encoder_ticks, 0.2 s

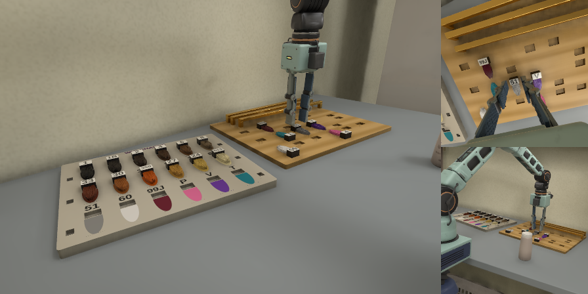R joints 14 41 -7 82 6 55 -16, 584 -189 54, 3 -1 -100, -12 -99 0, 36. Torso joints 352. Base. Camera 156 405 275, 73 -56 -40, -62 -78 -4
2213,2519,1969,2976,2115,2678,1867,36,352,0,0,2048

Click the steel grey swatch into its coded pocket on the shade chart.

2213,2524,1970,2979,2116,2670,1866,36,352,0,0,2048
